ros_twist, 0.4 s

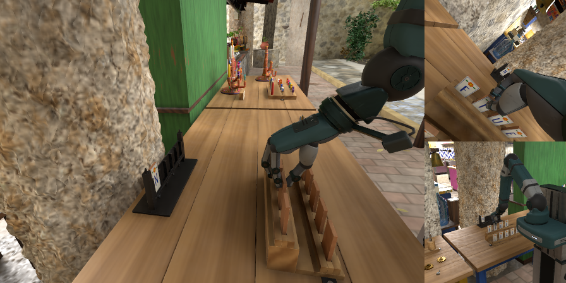R 55 -519 136, -10 -10 -99, 10 -99 9, 2, tips 16 36 124, 22 53 126, 5 54 125. Base. Camera 426 -542 387, -86 -27 -43, -28 96 -4

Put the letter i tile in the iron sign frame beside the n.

twist: {linear: {x: 0.015, y: -0.010, z: 0.131}, angular: {x: 0.00, y: 0.00, z: 0.02}}
gripper: {position: 0.000}
thumb: {thumb_x: 0.000, thumb_y: 0.000, thumb_z: 0.000}
index: {index_x: 0.000, index_y: 0.000, index_z: 0.000}
middle: {middle_x: 0.000, middle_y: 0.000, middle_z: 0.000}
cmd_vel: {linear: {x: 0.000, y: 0.000}, angular: {z: 0.000}}
